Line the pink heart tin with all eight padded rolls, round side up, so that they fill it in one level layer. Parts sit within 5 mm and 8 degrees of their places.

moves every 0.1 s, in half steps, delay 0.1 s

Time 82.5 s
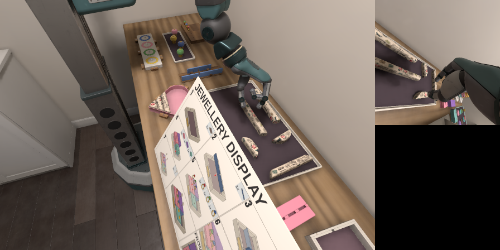C553 R546597340502593463597488477017t515525625i515569625m506544574e493466379

hold
hold
R518510471513518494500
R534520441529536485500
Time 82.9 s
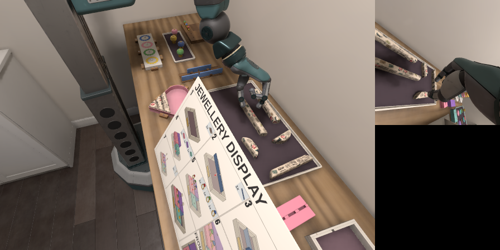C553 R546597340503593464596488476017t515525625i515569625m506544574e493468378

R546532414541552477500
R556538400545562471500
R558540393547566468500
R557538396547566468500
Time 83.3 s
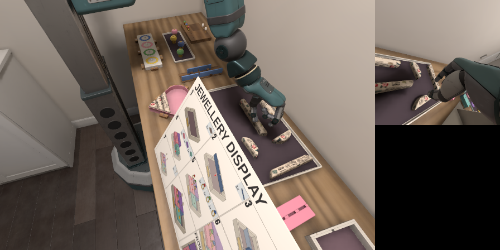C553 R555603325508599486581485443017t515525625i515569625m506544574e494477372

R549536405541560472500
R542532415534552475500
R532524435525540479500
R521516455517528486500
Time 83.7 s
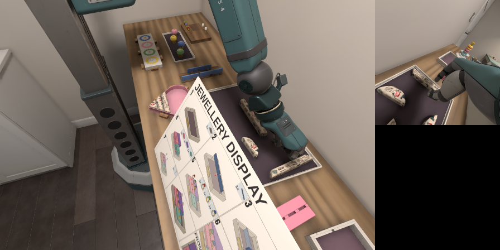C553 R567611306527596509546495412017t515525625i515569625m506544574e494496365

R509508476508514491500
hold
hold
R499498498500500500500
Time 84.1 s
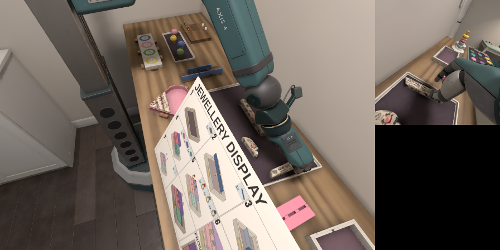C553 R570613301535593513534500406017t515525625i515569625m506544574e494503363

hold
R500500500
R501502502
R508512504500498500500
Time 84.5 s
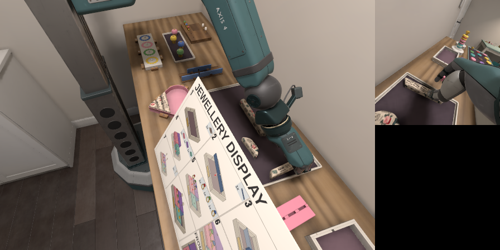C553 R570613301535593513534500406017t515525625i515569625m506544574e494503363

R513522506501496502500
R518532509499494503500
R520536510499494503500
R513536508
